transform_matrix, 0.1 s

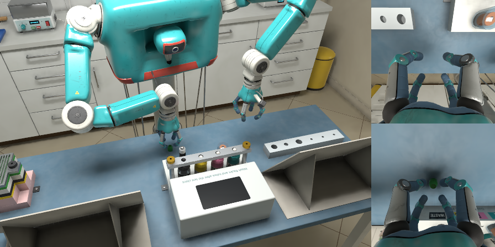R 269 -78 47, 0 -1 -100, 80 59 0, 38, tips 0 -26 123, 26 0 123, 0 26 123, -26 0 123. L 349 209 150, 0 -1 -100, 60 -80 1, 55, tips 0 34 123, 34 0 123, 0 -34 123, -34 0 124. Base. Camera 1054 -321 838, -71 28 -65, 39 92 -2
right matrix: -0.593 0.805 -0.002 0.269 0.805 0.593 -0.005 -0.078 -0.003 -0.005 -1.000 0.047; gripper: 0.038; thumb: 0.000 -0.026 0.123; index: 0.026 0.000 0.123; middle: 0.000 0.026 0.123; ring: -0.026 0.000 0.123
left matrix: 0.802 0.598 0.003 0.349 0.598 -0.802 -0.009 0.209 -0.003 0.009 -1.000 0.150; gripper: 0.055; thumb: 0.000 0.034 0.123; index: 0.034 0.000 0.123; middle: 0.000 -0.034 0.123; ring: -0.034 0.000 0.124
base: 0.000 0.000 0.000

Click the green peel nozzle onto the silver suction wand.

right matrix: -0.593 0.805 -0.001 0.269 0.805 0.593 -0.004 -0.078 -0.002 -0.003 -1.000 0.047; gripper: 0.039
left matrix: 0.802 0.597 -0.004 0.342 0.597 -0.802 -0.002 0.257 -0.004 -0.001 -1.000 0.143; index: 0.034 0.000 0.124; ring: -0.034 0.000 0.123
